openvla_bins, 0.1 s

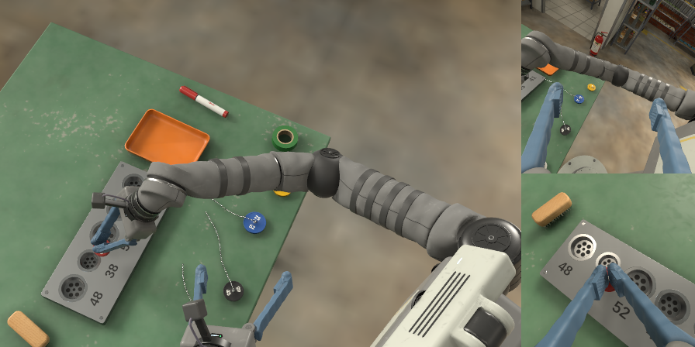R -333 147 1448, -63 51 59, -32 -86 39, 0. L -27 166 1094, 23 -58 78, 97 4 -25, 124. Camera 1475, 7 -43 -90

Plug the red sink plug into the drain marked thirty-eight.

123 132 132 128 129 129 1 128 128 128 128 128 128 255
